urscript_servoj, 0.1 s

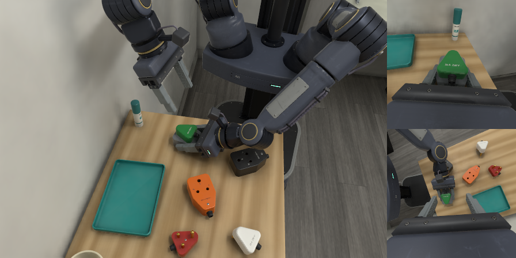R joints -8 38 -2 58 5 85 101, 572 -135 237, -4 40 -91, 99 -8 -8, 72. L joints -8 67 10 80 52 40 56, 522 -143 18, -4 -87 -50, -100 5 0, 60. Torso joints 407. Camera 1038 76 708, -61 -23 -76, -35 94 0
servoj([-0.1345, 0.6715, -0.0406, 1.0174, 0.0936, 1.4798, 1.7675]) # right
rq_move(88) # right
servoj([-0.1328, 1.1666, 0.1688, 1.3969, 0.9148, 0.7040, 0.9695]) # left
rq_move(117) # left
set_torso([0.407])

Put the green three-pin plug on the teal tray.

servoj([-0.1346, 0.6705, -0.0406, 1.0191, 0.0936, 1.4789, 1.7674]) # right
servoj([-0.1434, 1.1383, 0.1649, 1.4078, 0.9117, 0.7114, 0.9920]) # left
rq_move(140) # left
